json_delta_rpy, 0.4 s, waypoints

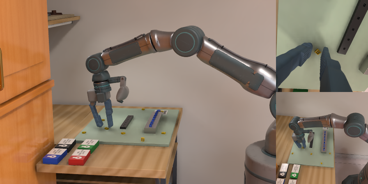R 715 55 33, -14 -4 -99, -94 -30 15, 24. Base. Camera -192 1583 536, 44 -87 -21, -89 -45 -1

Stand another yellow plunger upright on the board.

{"arm": {"position": {"x": 0.4, "y": 0.2, "z": 8.6}}, "base": {"forward": 0.0, "left": 0.1, "turn_left": 0.0}}
